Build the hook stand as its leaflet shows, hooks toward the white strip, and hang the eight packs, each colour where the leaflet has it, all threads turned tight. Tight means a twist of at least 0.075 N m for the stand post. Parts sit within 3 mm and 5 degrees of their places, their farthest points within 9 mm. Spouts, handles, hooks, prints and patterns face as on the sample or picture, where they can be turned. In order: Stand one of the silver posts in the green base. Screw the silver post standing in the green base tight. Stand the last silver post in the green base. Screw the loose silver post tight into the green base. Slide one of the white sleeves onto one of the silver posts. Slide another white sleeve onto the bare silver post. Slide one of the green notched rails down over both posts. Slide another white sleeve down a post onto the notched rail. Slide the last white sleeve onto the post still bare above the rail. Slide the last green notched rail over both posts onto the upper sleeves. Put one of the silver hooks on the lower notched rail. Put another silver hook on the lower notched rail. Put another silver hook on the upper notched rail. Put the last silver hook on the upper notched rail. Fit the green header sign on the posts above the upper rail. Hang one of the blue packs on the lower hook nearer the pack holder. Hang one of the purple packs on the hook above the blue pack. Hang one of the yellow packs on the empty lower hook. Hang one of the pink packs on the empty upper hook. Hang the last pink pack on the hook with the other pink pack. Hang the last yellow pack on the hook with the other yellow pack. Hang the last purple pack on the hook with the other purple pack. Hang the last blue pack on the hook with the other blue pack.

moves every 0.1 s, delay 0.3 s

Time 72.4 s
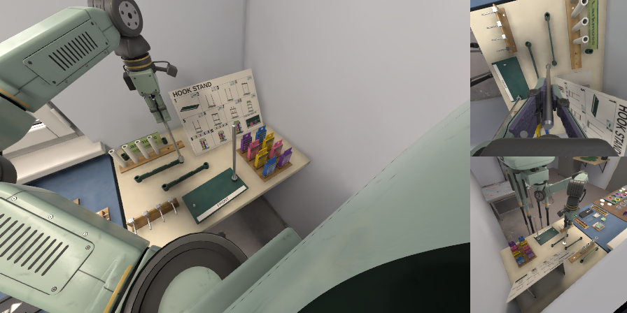C551 R439577357501600501459500591009e411538274

R507499482499480500500e494505488
R507499483500481500500
R507499482500481500500
R508499482500481500500e498499487
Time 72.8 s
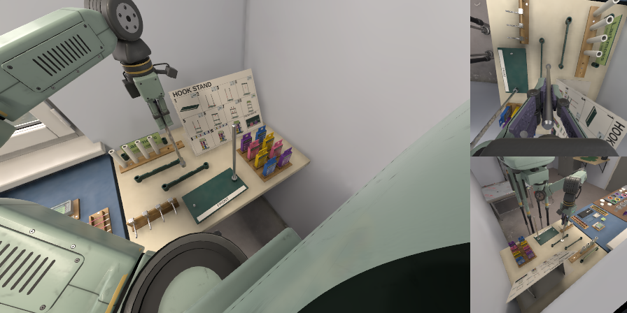C551 R442577349501600501435500576009e410536267

R507500482499481500500e495506490
R507500483499481499500e497502489
R507500482499481499500e501494485
R508499482500481500500e499498487
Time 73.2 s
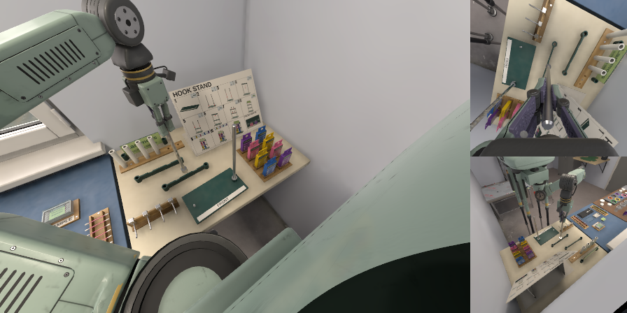C551 R445577342500600502416499555009e409535261

R508499482500481500500e496506490
R507500483500481500500e498502488
R507500482499481500500e502494485
R508500481499481500500e500498487
